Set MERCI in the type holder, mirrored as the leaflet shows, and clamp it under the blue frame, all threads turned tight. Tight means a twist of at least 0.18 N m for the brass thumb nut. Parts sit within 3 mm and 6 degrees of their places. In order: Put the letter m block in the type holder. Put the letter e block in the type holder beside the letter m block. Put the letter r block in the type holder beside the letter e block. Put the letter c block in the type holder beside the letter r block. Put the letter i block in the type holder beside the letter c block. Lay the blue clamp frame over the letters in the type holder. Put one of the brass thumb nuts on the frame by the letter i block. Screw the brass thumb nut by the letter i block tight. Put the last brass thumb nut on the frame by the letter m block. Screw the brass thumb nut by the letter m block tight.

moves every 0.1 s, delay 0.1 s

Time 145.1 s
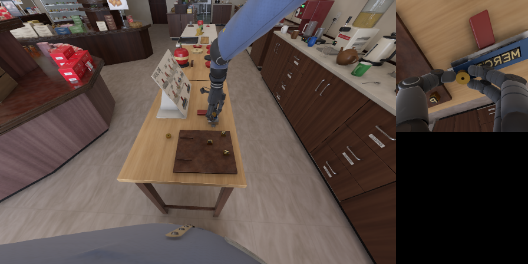C548 R523625395500600500550500587022t500477659i515521660m485522660e572465323

R499499500500524499500i500496500m500501500e537528514
R499500500500537500500t500502499i500500499m500500499e537532515
R499499499500547499500t500505498i500499498m500498498
R499498498500549499500t500508497i500497498m500495498
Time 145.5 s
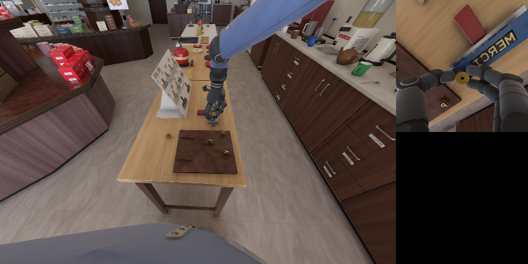C548 R523625395500600500578500562020t500476658i515517660m485520660e586474328

R497499499501549499500m500495498
R498499500500549499500t500507497i500494497m500495498
R499499499500549499500
R499499499500548499500e513518506
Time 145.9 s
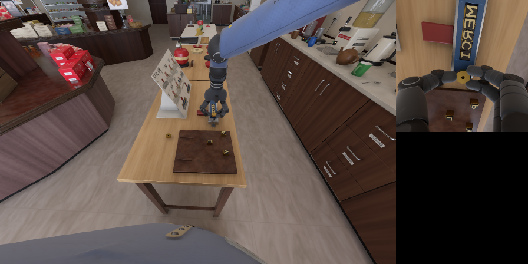C548 R523625395500600500600500500017t500479658i515518659m485518659e595483331

R499498499500548500500i500494498
R499499499500549500500
R499498499500549499500e510518506
R498498498500549499500
